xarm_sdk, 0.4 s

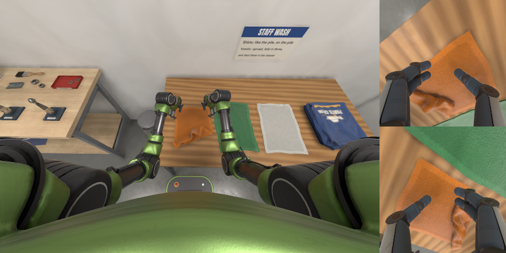R 598 -128 910, -1 0 -100, -79 -62 1, 45, tips 0 -32 145, 12 30 147, -12 30 147. L 584 90 906, -1 1 -100, 79 -61 -1, 45, tips 0 31 146, 12 -31 146, -12 -31 147. Base. Head 0 63. Camera 97 0 1663, 45 0 -89, 0 -100 0
right.set_servo_cartesian([597.5, -127.7, 909.5, 179.3, 0.2, -52.0])
right.set_gripper_position(302)
right.move_thumb(0.0, -31.6, 145.2)
right.move_index(11.5, 30.2, 146.7)
right.move_middle(-11.5, 30.4, 146.8)
left.set_servo_cartesian([584.0, 89.6, 905.8, -179.2, 0.1, 52.3])
left.set_gripper_position(302)
left.move_thumb(0.0, 31.4, 145.5)
left.move_index(11.5, -30.5, 146.4)
left.move_middle(-11.5, -30.5, 146.6)
base.move(0.0, 0.0, 0.0)
head.move(-0.1, 63.0)

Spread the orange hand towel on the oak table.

right.set_servo_cartesian([641.2, -131.3, 885.2, 178.9, 0.0, -58.4])
right.set_gripper_position(304)
right.move_index(11.5, 30.2, 147.0)
right.move_middle(-11.5, 29.8, 146.1)
left.set_servo_cartesian([632.7, 87.8, 883.9, -178.6, -0.1, 59.1])
left.set_gripper_position(304)
left.move_thumb(0.0, 32.0, 145.5)
left.move_index(11.5, -30.8, 146.4)
left.move_middle(-11.5, -30.0, 146.6)
base.move(0.1, 0.1, 0.0)
